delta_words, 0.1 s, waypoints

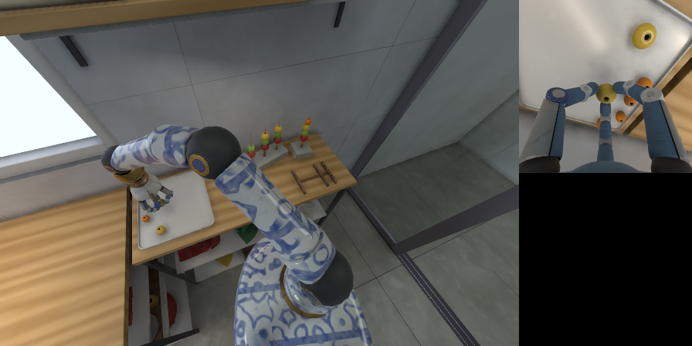R -368 636 325, 0 100 2, -97 0 -23, 27, tips 0 -20 146, 19 11 146, -19 11 146. Base. Camera 698, 0 81 58, 100 0 0

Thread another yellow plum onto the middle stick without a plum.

R right 60 up 53 away 54 tipaway 0 close 14t500506497i491495496m509495496 B500500500
